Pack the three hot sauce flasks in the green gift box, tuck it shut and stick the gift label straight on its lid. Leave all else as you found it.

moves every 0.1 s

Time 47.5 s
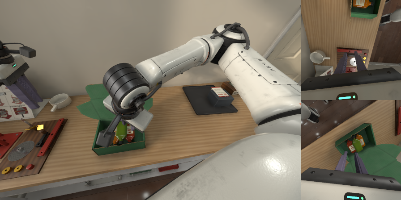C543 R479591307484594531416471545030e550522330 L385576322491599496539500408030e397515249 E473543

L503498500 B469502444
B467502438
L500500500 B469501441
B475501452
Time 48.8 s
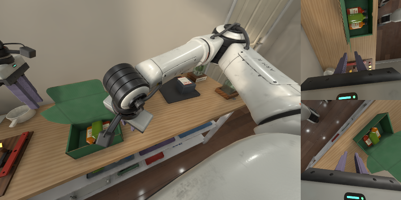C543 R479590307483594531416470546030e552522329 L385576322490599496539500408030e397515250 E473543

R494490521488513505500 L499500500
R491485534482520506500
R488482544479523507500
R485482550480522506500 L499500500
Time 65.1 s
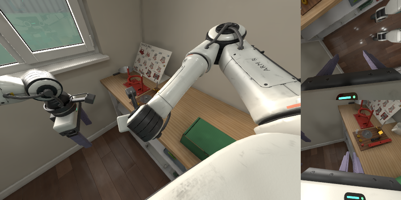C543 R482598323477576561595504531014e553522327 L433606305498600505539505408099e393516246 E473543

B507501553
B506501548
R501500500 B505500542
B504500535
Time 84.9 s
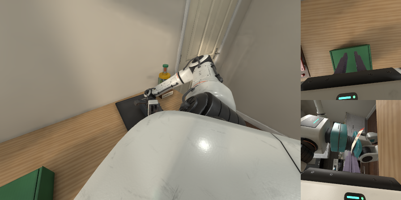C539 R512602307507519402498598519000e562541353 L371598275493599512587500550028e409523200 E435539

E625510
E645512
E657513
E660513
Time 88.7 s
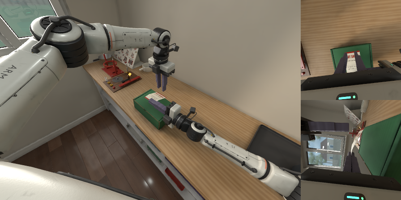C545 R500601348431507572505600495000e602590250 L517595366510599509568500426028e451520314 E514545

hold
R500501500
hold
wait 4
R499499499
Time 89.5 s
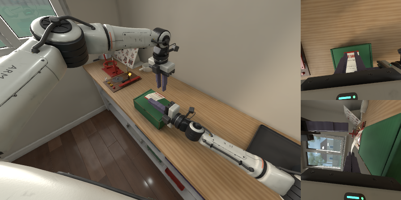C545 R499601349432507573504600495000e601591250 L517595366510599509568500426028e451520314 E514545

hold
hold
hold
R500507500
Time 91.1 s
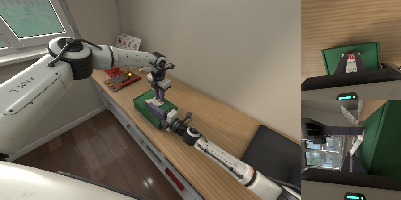C545 R499611349432507573504600495008e595598245 L515617365510599509568500426028e450530316 E514545

hold
hold
R501500500500500500497
hold
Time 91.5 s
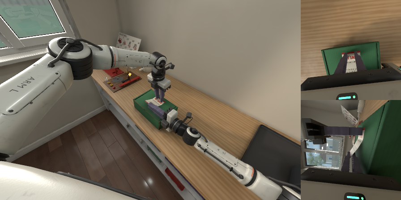C545 R499610349432507573505600495008e596598245 L515617365510599509568500426028e450530316 E514545

hold
hold
R499501501500500500508
hold
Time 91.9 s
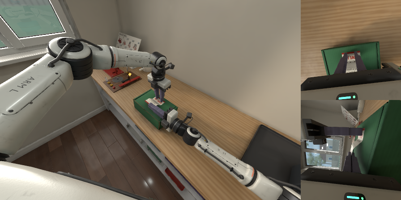C545 R499611349433507574505600495001e596598244 L515617365510599509568500426028e450530316 E514545

hold
hold
hold
hold
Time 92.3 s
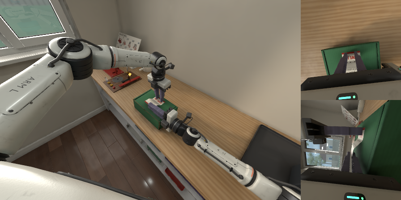C545 R499611349432507573505600495008e595598244 L515617365510599509568500426028e450530316 E514545

hold
hold
hold
hold
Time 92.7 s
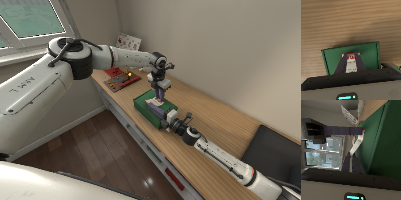C545 R499611349432507573505600495008e595598245 L515617365510599509568500426028e450530316 E514545

R501500501
hold
hold
hold
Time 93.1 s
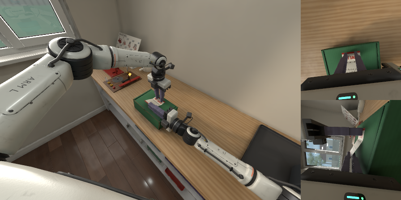C545 R499610349432507573505600495008e596598245 L515617365510599509568500426028e450530316 E514545

R493501494
R487499486
R488492476
R495484469 L500502500
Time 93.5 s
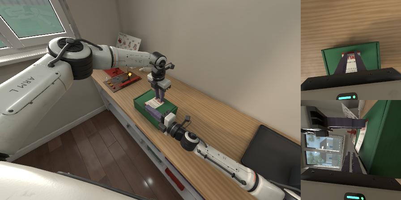C545 R495608341433507574505600495008e596599243 L515617365510599509568500426028e450530316 E514545

R505475464 L498493498
R512470464 L494485495
R512474470 L485487487
R508482480 L477499479
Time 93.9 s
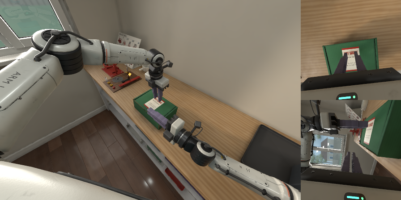C545 R499597327433507574505600495008e608592239 L511613361510599510568500426028e444526316 E514545

R503491491 L482511485
L493517494
L500513499
L500503499
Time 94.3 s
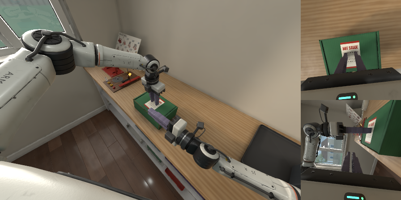C545 R500596326433507573505600495008e610590238 L507617358510599510568500426028e439526316 E514545

L499493498
L495485495e493486497
L486487487
R500500499 L478499479
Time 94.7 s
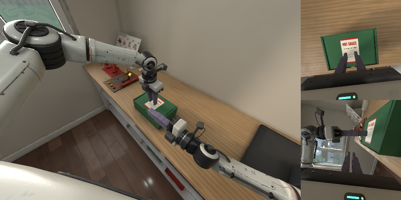C545 R499596326432507573505600495008e610591238 L503613354510599510568500426028e435522315 E514545

L483512485
L493517494
L499512499
L500505500
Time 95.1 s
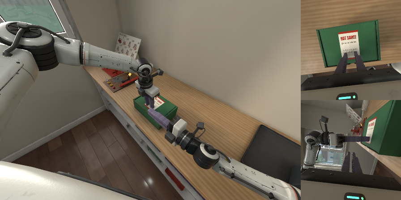C545 R500596325432507573505600495008e610591238 L500617351510599510568500426028e430523315 E514545

hold
hold
R507491494500500500540 L497488502
R513481487500500500540 L493472506500500500540
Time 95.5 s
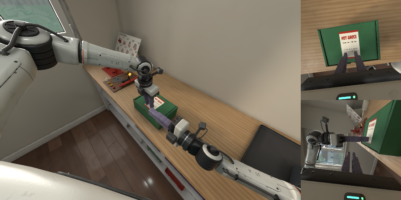C545 R502593323432507573505600495008e611589236 L499614352510599509568500426028e430522314 E514545

R514479484500500500540 L482460517500500500540
R511482487500500500540 L470457526500500500540
R506490493500500500540 L463458531500500500527
R502497498500500500533 L464461530
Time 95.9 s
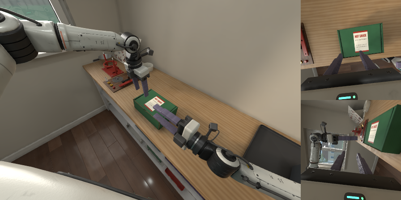C545 R505587319432507573505600495048e618583234 L486596363511599509568500426070e422517311 E514545

L471469524
L480478517
L490490509
hold
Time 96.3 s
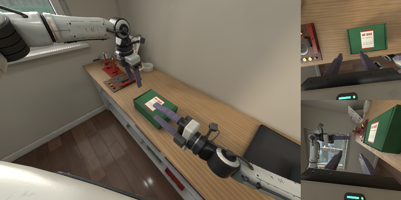C545 R506587319432507573505600495070e618583234 L479588369511599509568500426070e419515310 E514545

hold
L500500500
L500500500
hold
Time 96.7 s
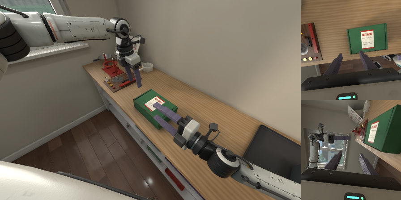C545 R506587319432507573505600495070e617583234 L479588369510599509568500426070e419515310 E514545

hold
hold
hold
hold
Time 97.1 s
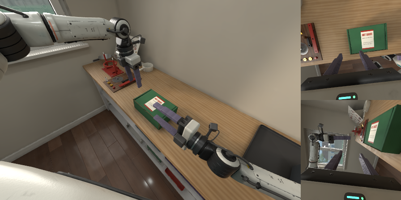C545 R506587319432507573505600495070e617583234 L479588369510599509568500426070e419515310 E514545

done
